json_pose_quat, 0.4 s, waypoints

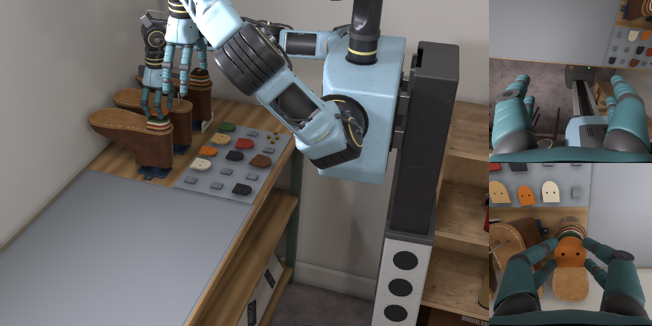R 606 -190 207, 0 0 -100, 8 100 0, 32, tips 19 -24 130, 19 24 131, -19 29 131, -19 -29 131. L 403 139 484, 0 0 -100, 0 -100 0, 112, tips 19 66 131, 19 -66 131, -19 -66 131, -19 66 131. Base. Camera -43 1357 1088, 21 -82 -54, -97 -26 2
{"right": {"position": [0.606, -0.190, 0.207], "rotation": [0.001, 0.039, 0.999, -0.001], "gripper": 0.032, "thumb": [0.019, -0.024, 0.130], "index": [0.019, 0.024, 0.131], "middle": [-0.019, 0.029, 0.131], "ring": [-0.019, -0.029, 0.131]}, "left": {"position": [0.403, 0.139, 0.484], "rotation": [0.000, -1.000, 0.000, 0.001], "gripper": 0.112, "thumb": [0.019, 0.066, 0.131], "index": [0.019, -0.066, 0.131], "middle": [-0.019, -0.066, 0.131], "ring": [-0.019, 0.066, 0.131]}, "base": [0.000, 0.000, 0.000]}

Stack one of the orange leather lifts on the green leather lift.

{"right": {"position": [0.606, -0.190, 0.192], "rotation": [0.002, 0.039, 0.999, -0.001], "gripper": 0.018, "thumb": [0.019, -0.017, 0.128], "index": [0.019, 0.012, 0.127], "middle": [-0.019, 0.014, 0.127], "ring": [-0.019, -0.015, 0.127]}, "left": {"position": [0.404, 0.139, 0.484]}}
